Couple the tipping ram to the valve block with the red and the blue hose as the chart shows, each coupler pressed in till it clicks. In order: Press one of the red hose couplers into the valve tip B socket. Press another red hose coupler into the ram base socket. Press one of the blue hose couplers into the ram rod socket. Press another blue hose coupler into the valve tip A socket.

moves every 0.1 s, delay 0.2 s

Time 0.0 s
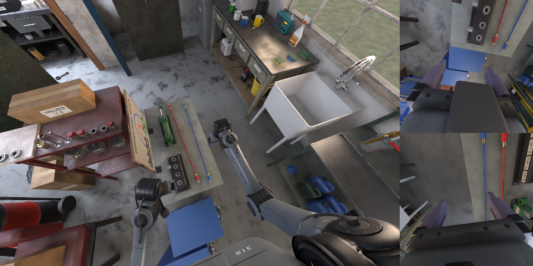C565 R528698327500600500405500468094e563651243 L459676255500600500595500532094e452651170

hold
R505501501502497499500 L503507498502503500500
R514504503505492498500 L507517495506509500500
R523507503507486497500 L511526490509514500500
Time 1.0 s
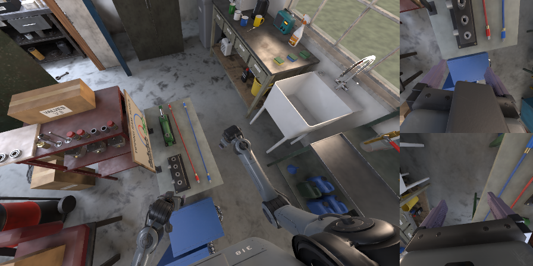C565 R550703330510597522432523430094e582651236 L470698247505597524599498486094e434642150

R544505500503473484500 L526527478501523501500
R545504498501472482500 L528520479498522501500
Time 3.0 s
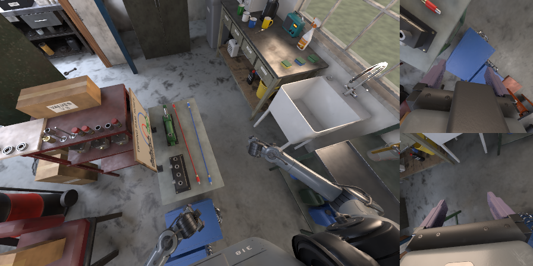C564 R586702332532584543535532412094e627623249 L495707231513599506570495429094e435640156

B519475555
B521473561
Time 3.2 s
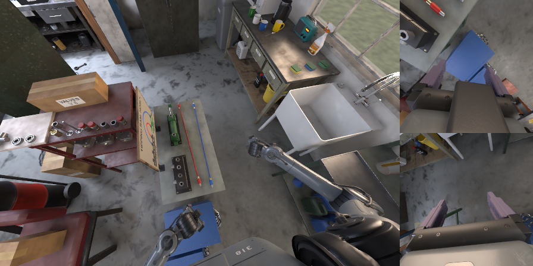C565 R586705333531584544536532412094e629625250 L496710230513599506571495429094e437643155

B523471566
B525469570
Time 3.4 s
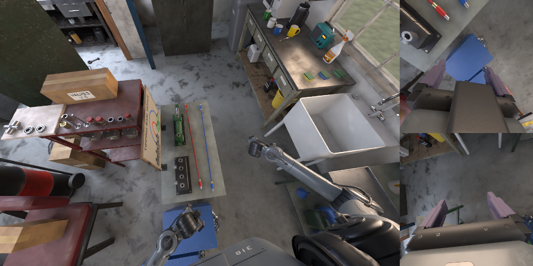C565 R585706330532584543535532412094e627627247 L494711228513599506570495429094e434644153

B526467574
B527466576
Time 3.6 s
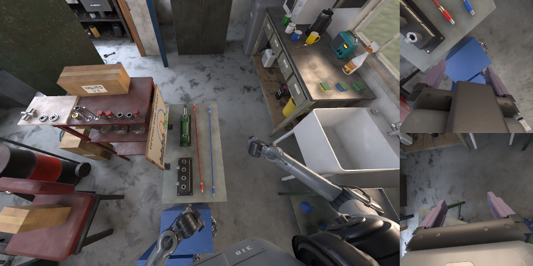C565 R587706327532584543535532412094e628627239 L496711225513599505570495429094e433645151

B527466578
B528466580
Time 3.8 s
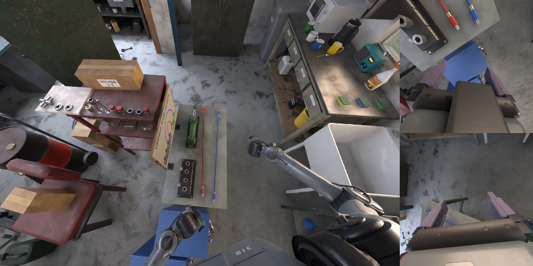C564 R585709333530584544538532413094e628630251 L497714228513599506572494431094e439647151

B528465580
B528465579
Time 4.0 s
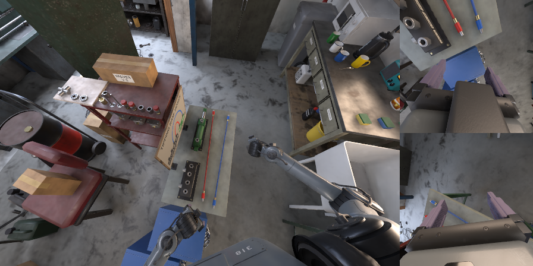C565 R582707335530584545539532414094e627628254 L495712229513599506573494432094e439646152

B527466578
B526467575
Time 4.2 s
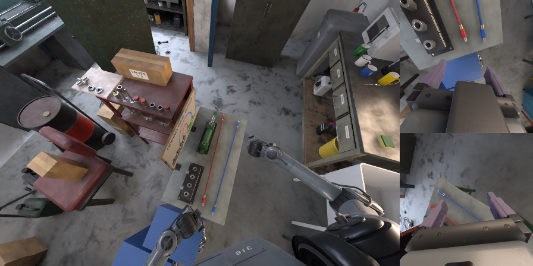C564 R583708333530584544538532413094e627629252 L495714228513599506572494431094e438647152

B525468571
B524470567
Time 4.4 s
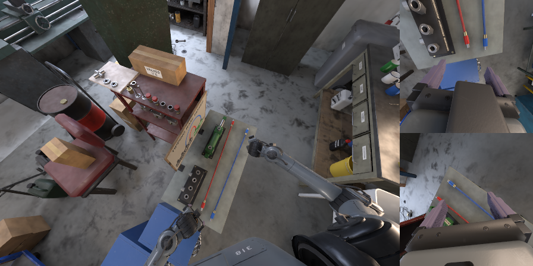C564 R586703337531584544537532413094e630624255 L498708232513599506572495431094e440642156

B522473562
B519475557
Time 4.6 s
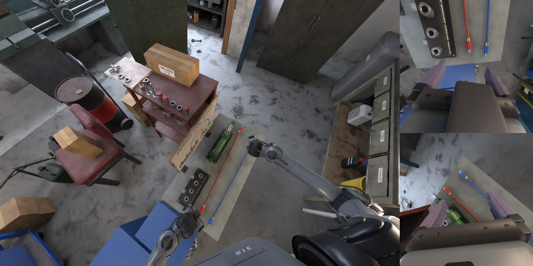C564 R579703337531584544536532412094e622624254 L490709234513599506571495430094e431642158

B517478550
B515481543
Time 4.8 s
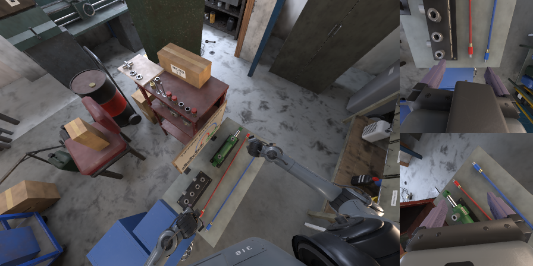C564 R588703338531584544536532412094e630623255 L498708235513599506570495429094e439641160

B512484536
B509487528
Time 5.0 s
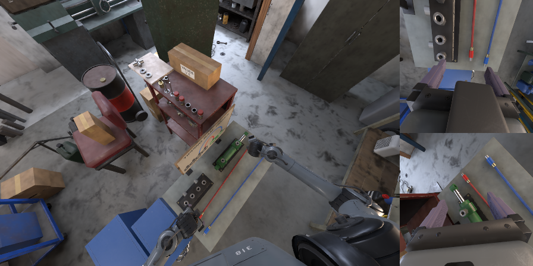C565 R583708330532584543535532412094e625629246 L492713228513599506570495429094e432646153

B506490520
B504494512
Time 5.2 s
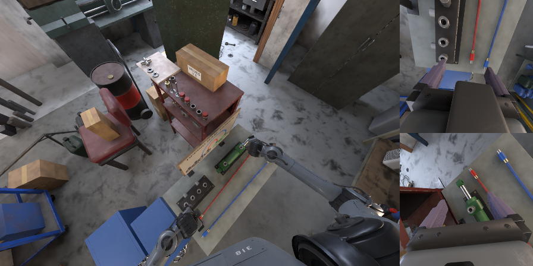C565 R586705331531584544536532412094e629626248 L497711228513599506571495430094e438644152

hold
hold
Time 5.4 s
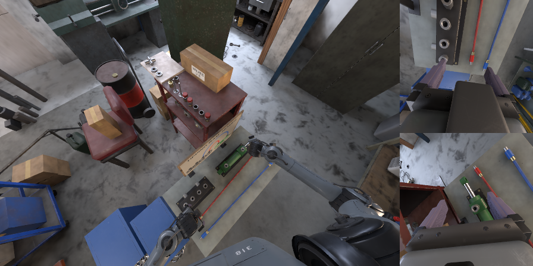C564 R590704330533584543533532411094e629625245 L497709229513599505568495427094e435642156

hold
hold
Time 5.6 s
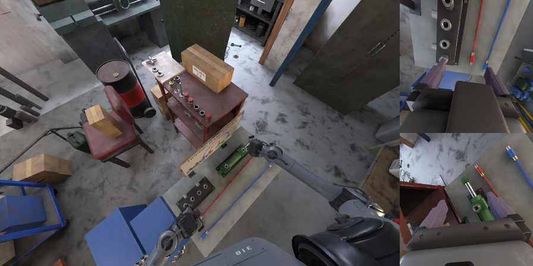C564 R590704328533584542532532411094e629625244 L496709229513599505568495427094e434642156

hold
hold
R507509500498497499460 L508500497499501502460
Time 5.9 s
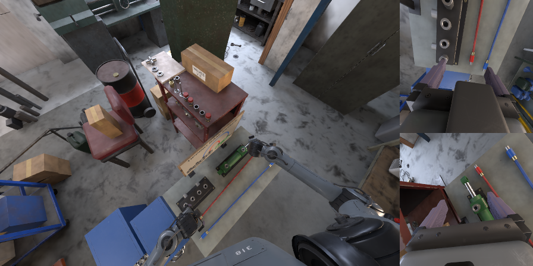C565 R590704328533584543533532411094e629625244 L496709229513599505568495427094e434642156

R514519501495494498460 L516502494497501504460
R519525503493491497460 L520505494497501505460
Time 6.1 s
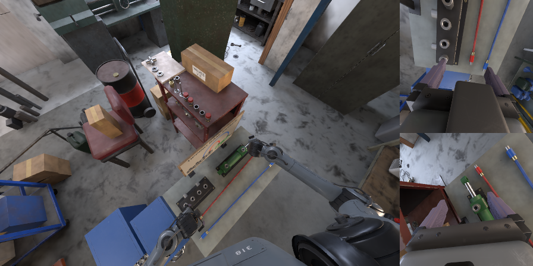C565 R590704328533584542533532411094e629625244 L497709229513599505568495427094e434642156

R520530503492490497460 L520509492496501506500
R522533502492489496466 L517516492495501507460
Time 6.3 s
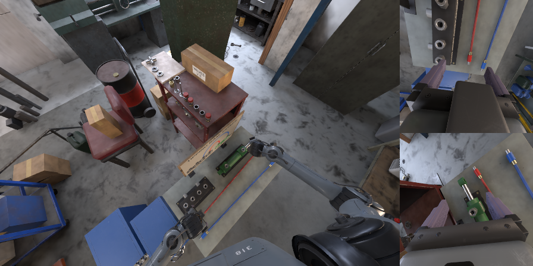C565 R595711329532586540541525412074e629624246 L502710227508600502567496426085e433645164

R524534503491488496500 L514524492495501507469
R524534504491488497500 L508531494496500506500
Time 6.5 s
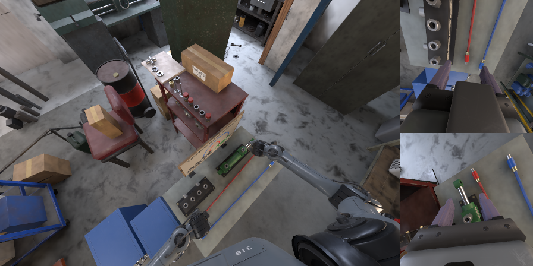C565 R600719329531588537549518415054e629624248 L506714225503600498567497426057e435647169

R521533504492488498500 L502536496496498506500
R519529504493489498500 L498539497496497506500
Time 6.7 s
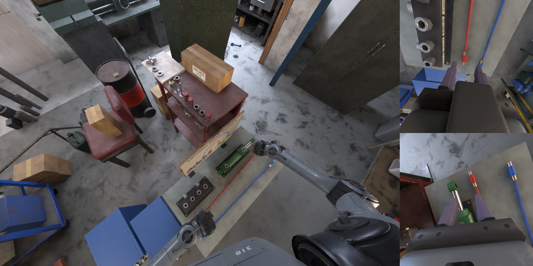C565 R606726331530589533557511419040e627624251 L508721224498600495567498426040e437648174

R517524504493491499500 L495538498497497505500
R512519503495493499500 L494532499498498503500
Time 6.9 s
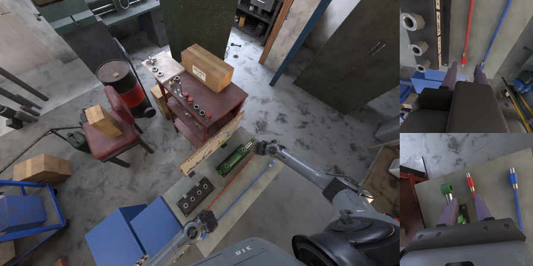C565 R610733331529591531564505423040e625625254 L508730223493599492569499427040e440649178

R509515503496494499500 L494525499498498502500
R505508501 L497514499
